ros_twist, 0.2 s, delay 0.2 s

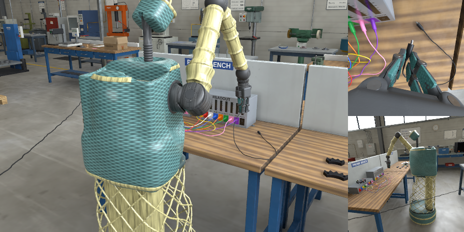R 673 -287 173, 5 -5 -100, -55 -84 1, 13. Base. Camera -1195 -770 774, 84 44 -32, 45 -89 -2

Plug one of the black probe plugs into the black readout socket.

twist: {linear: {x: 0.119, y: 0.099, z: -0.145}, angular: {x: 0.00, y: -0.01, z: 0.69}}
gripper: {position: 0.000}
cmd_vel: {linear: {x: 0.000, y: 0.000}, angular: {z: 0.00}}
